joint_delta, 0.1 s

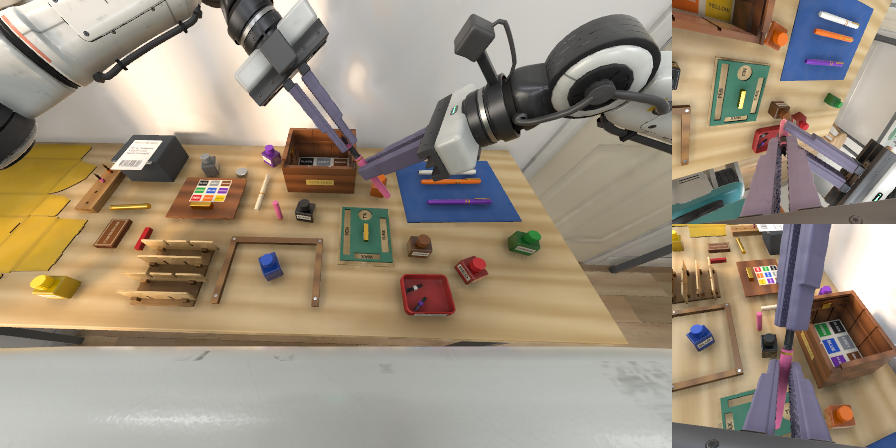R joints 87 57 -77 125 -88 54 4, 441 -59 182, 30 64 -70, 90 -43 0, 12. L joints 92 26 -77 76 -51 83 70, 462 -15 223, -30 -64 -71, 38 -76 52, 8. Torso joints 295. Base. Head 0 56. Camera 141 0 451, 56 0 -83, 0 -100 0

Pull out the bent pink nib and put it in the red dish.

R509500493499504498499488 L458489577497446540525492 T499 B500500500 E499500
